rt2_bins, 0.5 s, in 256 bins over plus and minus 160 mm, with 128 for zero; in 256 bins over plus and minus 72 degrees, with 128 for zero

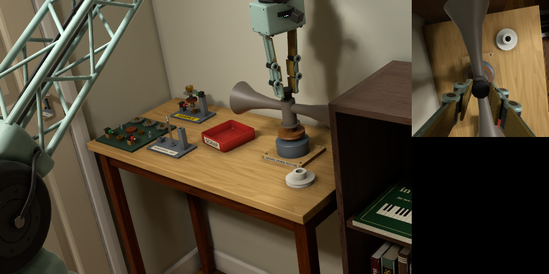R 994 271 210, 0 1 -100, -95 31 0, 33. Camera -179 -688 794, 60 68 -42, 68 -71 -17

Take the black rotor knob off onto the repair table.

0 127 128 129 127 128 207 221
